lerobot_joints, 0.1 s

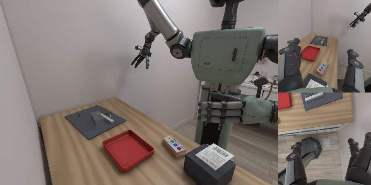R joints 148 25 52 139 79 33 -161, 110 -525 291, 43 -3 -90, -26 -96 -9, 126, tips 0 -76 145, 23 102 129, 0 74 147, -23 102 129. L joints 27 44 -21 112 -57 31 143, 476 48 268, 0 -100 -7, -100 -1 5, 126, tips 0 76 145, 23 -74 147, 0 -74 147, -23 -74 147. Torso joints 692. Base. Camera 946 127 453, -73 -59 -33, -62 78 -1
{"right_j1.pos": 148.3, "right_j2.pos": 24.6, "right_j3.pos": 52.2, "right_j4.pos": 139.3, "right_j5.pos": 79.3, "right_j6.pos": 33.2, "right_j7.pos": -161.5, "right_grip.pos": 100, "right_thumb_x.pos": 0.0, "right_thumb_y.pos": -75.5, "right_thumb_z.pos": 145.0, "right_index_x.pos": 23.0, "right_index_y.pos": 102.2, "right_index_z.pos": 129.0, "right_middle_x.pos": 0.0, "right_middle_y.pos": 73.6, "right_middle_z.pos": 146.7, "right_ring_x.pos": -23.0, "right_ring_y.pos": 102.2, "right_ring_z.pos": 129.0, "left_j1.pos": 27.0, "left_j2.pos": 44.3, "left_j3.pos": -21.1, "left_j4.pos": 112.2, "left_j5.pos": -56.6, "left_j6.pos": 30.6, "left_j7.pos": 143.0, "left_grip.pos": 100, "left_thumb_x.pos": 0.0, "left_thumb_y.pos": 75.8, "left_thumb_z.pos": 144.9, "left_index_x.pos": 23.0, "left_index_y.pos": -74.1, "left_index_z.pos": 146.5, "left_middle_x.pos": 0.0, "left_middle_y.pos": -74.1, "left_middle_z.pos": 146.5, "left_ring_x.pos": -23.0, "left_ring_y.pos": -74.1, "left_ring_z.pos": 146.5, "t1.pos": 691.8, "forward.pos": 0.0, "left.pos": 0.0, "turn_left.pos": 0.0}

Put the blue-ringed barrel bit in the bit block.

{"right_j1.pos": 147.9, "right_j2.pos": 24.1, "right_j3.pos": 52.3, "right_j4.pos": 139.8, "right_j5.pos": 79.3, "right_j6.pos": 33.2, "right_j7.pos": -161.4, "right_grip.pos": 100, "right_thumb_x.pos": 0.0, "right_thumb_y.pos": -75.3, "right_thumb_z.pos": 145.1, "right_index_x.pos": 23.0, "right_index_y.pos": 102.3, "right_index_z.pos": 128.9, "right_middle_x.pos": 0.0, "right_middle_y.pos": 73.6, "right_middle_z.pos": 146.8, "right_ring_x.pos": -23.0, "right_ring_y.pos": 102.3, "right_ring_z.pos": 128.9, "left_j1.pos": 27.1, "left_j2.pos": 44.3, "left_j3.pos": -21.2, "left_j4.pos": 111.5, "left_j5.pos": -56.7, "left_j6.pos": 31.0, "left_j7.pos": 142.7, "left_grip.pos": 100, "left_thumb_x.pos": 0.0, "left_thumb_y.pos": 75.8, "left_thumb_z.pos": 144.9, "left_index_x.pos": 23.0, "left_index_y.pos": -74.1, "left_index_z.pos": 146.5, "left_middle_x.pos": 0.0, "left_middle_y.pos": -74.1, "left_middle_z.pos": 146.5, "left_ring_x.pos": -23.0, "left_ring_y.pos": -74.1, "left_ring_z.pos": 146.5, "t1.pos": 691.8, "forward.pos": -12.3, "left.pos": -47.2, "turn_left.pos": 5.3}
